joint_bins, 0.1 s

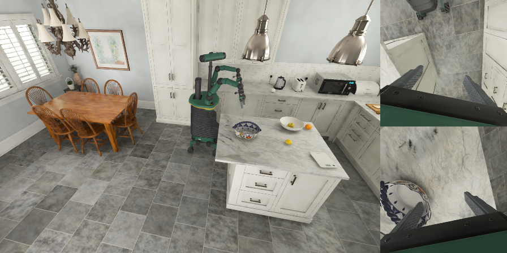R joints 18 23 -21 72 14 71 -23, 522 -464 289, 27 -9 -96, 28 96 -1, 102. L joints 17 6 18 92 5 68 -25, 505 168 293, 25 -12 -96, 43 90 0, 102. Torso joints 663. Base. Camera 235 -2566 1355, -16 81 -57, 98 19 -1

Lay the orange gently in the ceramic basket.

128 129 128 127 128 128 128 238 128 129 128 127 128 128 128 237 128 131 138 127
